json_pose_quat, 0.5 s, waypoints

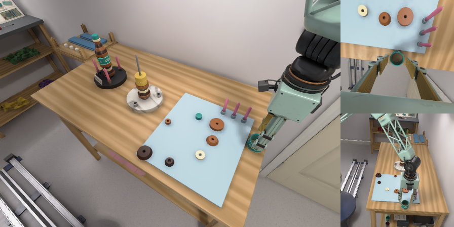R 789 -389 71, 0 0 -100, 100 0 0, 70. Camera 365 -294 567, 53 36 -76, 53 -85 -3
{"arm": {"position": [0.789, -0.389, 0.071], "rotation": [0.001, -0.708, -0.706, 0.001], "gripper": 0.070}}

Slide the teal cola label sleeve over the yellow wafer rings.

{"arm": {"position": [0.789, -0.388, 0.041], "rotation": [-0.001, -0.709, -0.705, 0.002]}}
